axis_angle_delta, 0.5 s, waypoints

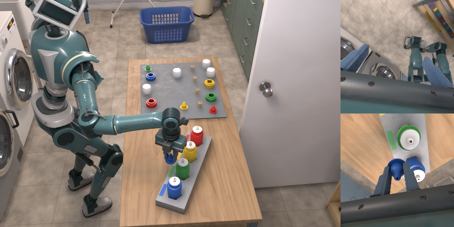R 178 -712 975, -2 0 -100, 54 -84 -1, 25. L 286 366 1077, 1 0 -100, 0 -100 0, 110. Base. Camera -303 -1442 2017, 40 61 -68, 84 -55 0

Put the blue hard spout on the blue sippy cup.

right position: -2.7 -6.9 -0.8; rotation: -0.62 -0.77 0.11 0.6; gripper: 2.2
left position: 0.0 0.0 0.0; rotation: -0.09 1.00 0.03 0.4
base: 0.0 0.0 0.0
